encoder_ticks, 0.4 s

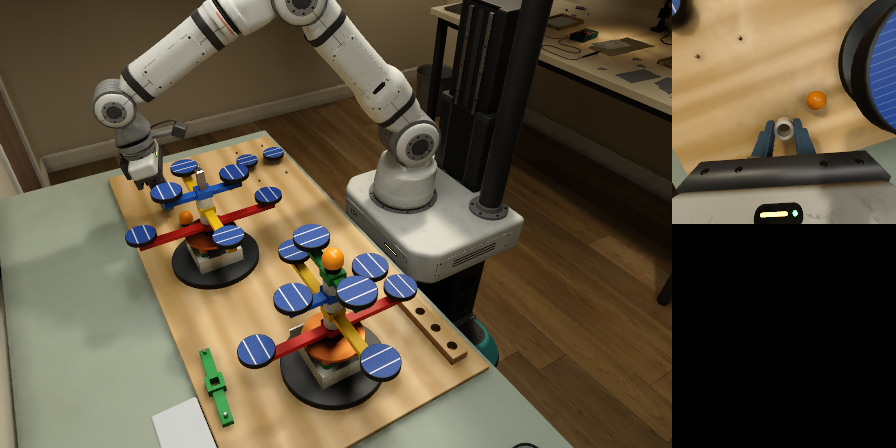R joints 12 32 89 1 70 3, 584 -113 892, -20 6 -98, 27 96 0, 25. Torso joints 384. Camera 708 792 1508, -39 -67 -63, -87 50 0
2190,2415,3063,2056,2847,2080,25,384

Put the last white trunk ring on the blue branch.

2154,2382,2963,2055,2985,2070,0,384
